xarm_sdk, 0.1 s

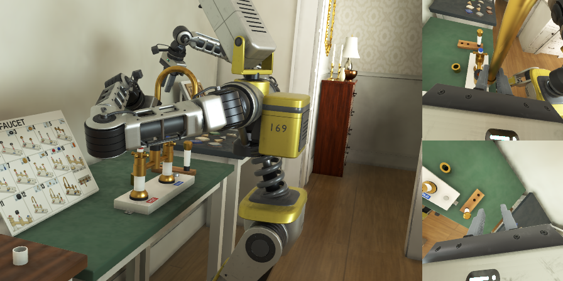R 459 -300 346, 36 -12 -93, 78 -50 37, 35. L 328 24 275, -15 -85 -51, -99 15 4, 18. Base. Camera -290 1269 502, 32 -92 -20, -94 -34 6
right.set_servo_cartesian([459.5, -300.1, 345.9, 158.4, -4.9, 59.1])
right.set_gripper_position(271)
left.set_servo_cartesian([327.8, 23.9, 275.3, 176.0, -59.2, -95.4])
left.set_gripper_position(140)
base.move(0.0, 0.0, 0.0)

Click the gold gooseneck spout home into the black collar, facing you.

right.set_servo_cartesian([471.7, -335.3, 299.9, 166.5, -2.9, 59.5])
left.set_servo_cartesian([303.6, 31.3, 275.0, 179.5, -62.6, -103.8])
left.set_gripper_position(0)
base.move(-0.1, 0.0, 0.0)
